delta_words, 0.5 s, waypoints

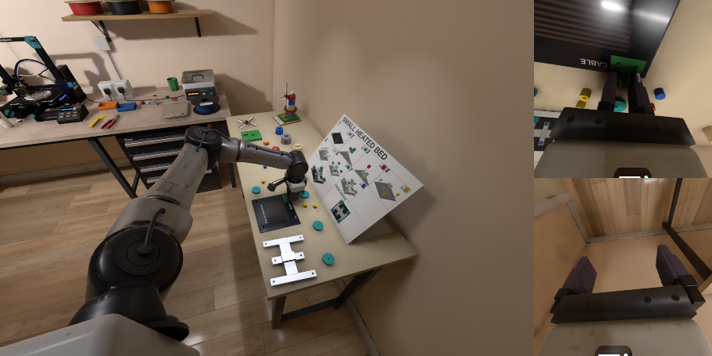R 218 525 -141, 0 100 0, -30 0 95, 94. L 108 644 549, 1 100 0, -25 0 97, 21. Base. Head 73 45. Camera 1463, 0 70 71, 100 0 0

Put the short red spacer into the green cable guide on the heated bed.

R right 0 tipaway 0 L right 6 up 40 away 18 cw 1 open 11 B500500500
